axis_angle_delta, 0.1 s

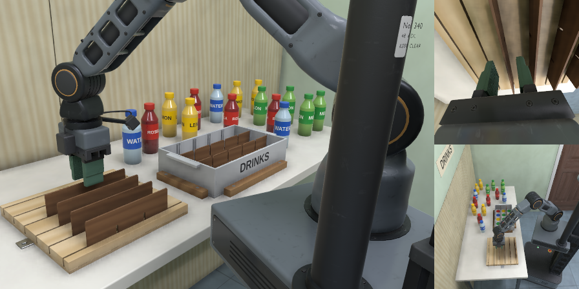R 420 345 79, 0 0 -100, -93 -36 0, 32. Base. Camera -290 445 388, 83 -45 -33, -47 -88 4

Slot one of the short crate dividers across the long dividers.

position: 0.0 0.1 -2.6; rotation: 0.26 -0.71 0.65 0.6; gripper: 1.6
